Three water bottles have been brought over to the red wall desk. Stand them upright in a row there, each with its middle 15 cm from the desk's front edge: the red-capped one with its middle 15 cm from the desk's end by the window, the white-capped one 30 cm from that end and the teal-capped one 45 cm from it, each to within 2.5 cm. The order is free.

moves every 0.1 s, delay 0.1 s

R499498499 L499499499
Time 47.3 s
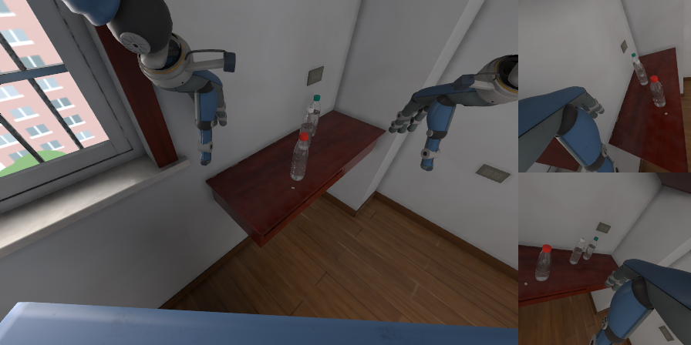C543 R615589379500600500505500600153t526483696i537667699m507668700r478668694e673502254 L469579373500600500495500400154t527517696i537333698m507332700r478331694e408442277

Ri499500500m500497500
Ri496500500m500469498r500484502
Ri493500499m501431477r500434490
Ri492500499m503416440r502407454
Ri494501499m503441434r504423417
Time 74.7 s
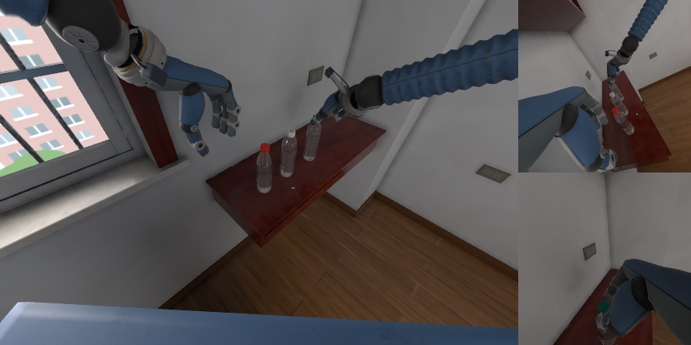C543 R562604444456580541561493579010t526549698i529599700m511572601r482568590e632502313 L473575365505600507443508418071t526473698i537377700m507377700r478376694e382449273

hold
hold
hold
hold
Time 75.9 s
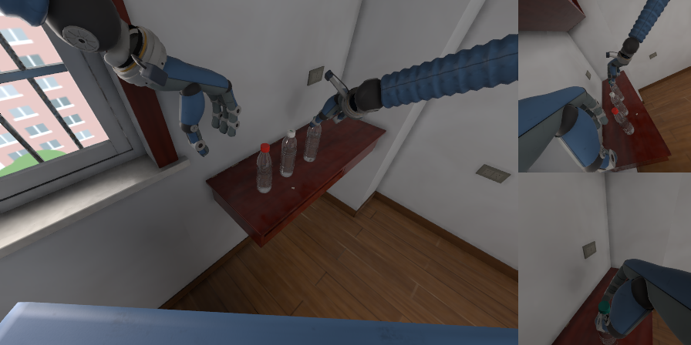C543 R562606444456580540561494579018t526544698i529604700m511572602r482568590e632504313 L473575365505600507443508418071t526473698i537377700m507377700r478376694e382449273

R499485499i498518499m499499514r500498509
R499471498i499508500m499500510r500499509
R496454495m500502508r500499507
R491444490m500501504r500500505
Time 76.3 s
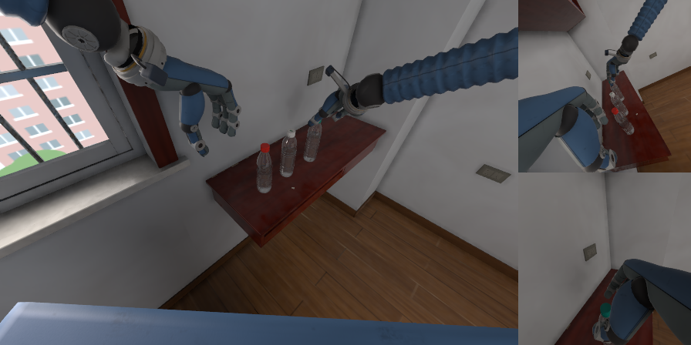C543 R562601444456580541561493579043t526528698i526624700m511569616r482565603e632502312 L473575365504600507443508418071t526473698i537377700m507377700r478376694e382449273

R481442482r500500502
R473445476
R470454474
R474464476
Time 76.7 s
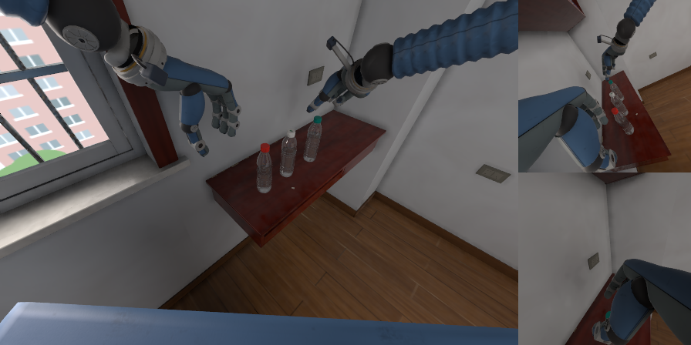C543 R557583439456580541561493579044t526527698i526624700m511570619r482565606e631491307 L473575365504600507443508418071t526473698i537377700m507377700r478376694e382450273

R483478484
R491489491
hold
hold
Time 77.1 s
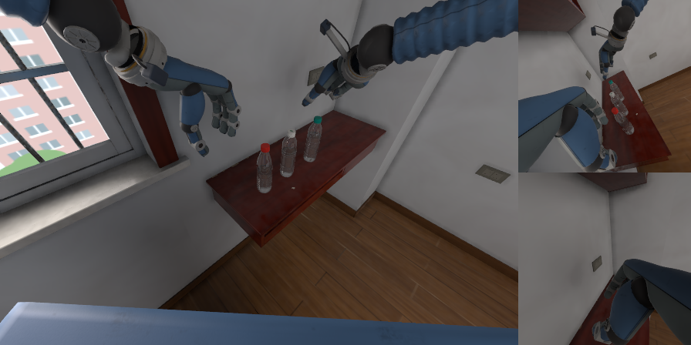C543 R551576434457580541561493579044t526527698i526624700m511570619r482565606e629484304 L473575365505600507443508418071t526473698i537377700m507377700r478376694e383450273

hold
hold
R500498498
hold
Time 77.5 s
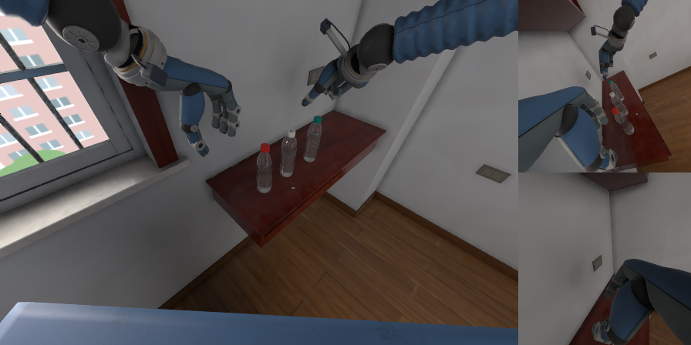C543 R551576434456580540561494579044t526527698i526624700m511570619r482565606e629484304 L473575365505600507443508418071t526473698i537377700m507377700r478376694e382450273

R501499500
hold
hold
hold
R499498499
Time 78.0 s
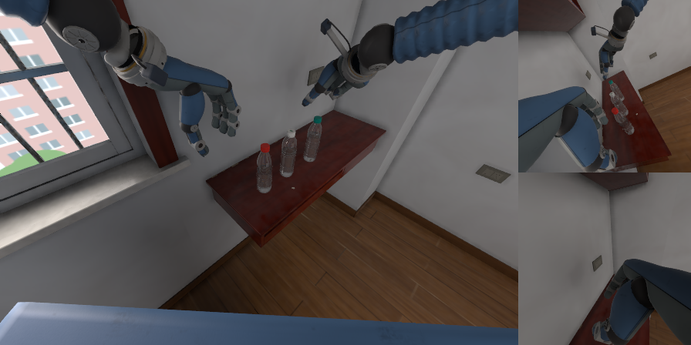C543 R551576435456580540561494579044t526527698i526624700m511570619r482565606e629484304 L473575365505600507443508418071t526473698i537377700m507377700r478376694e382449273

hold
hold
hold
hold
hold
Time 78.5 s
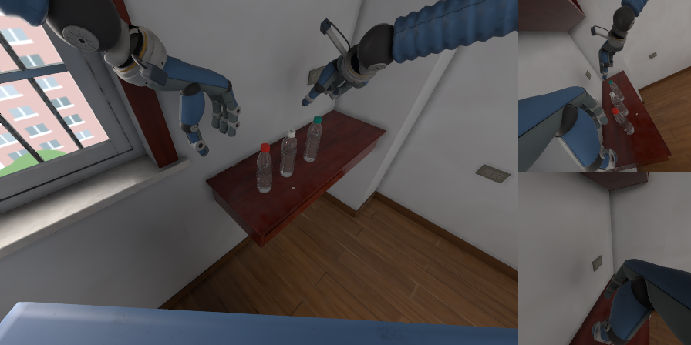C543 R551576435456580540561494579044t526527698i526624700m511570619r482565606e629484304 L473575365505600507443508418071t526473698i537377700m507377700r478376694e382449273

hold
hold
hold
hold
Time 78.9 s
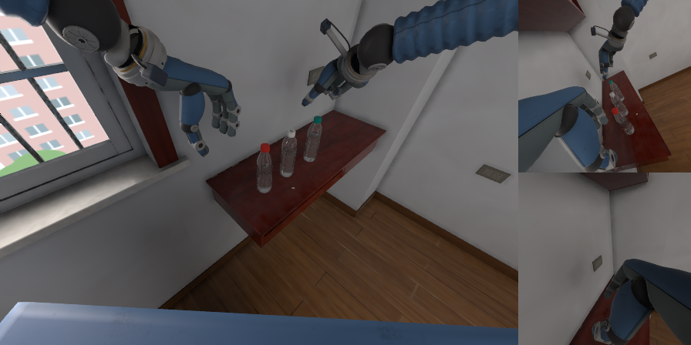C543 R551576435456580540561494579044t526527698i526624700m511570619r482565606e629484304 L473575365505600507443508418071t526473698i537377700m507377700r478376694e382449273

done
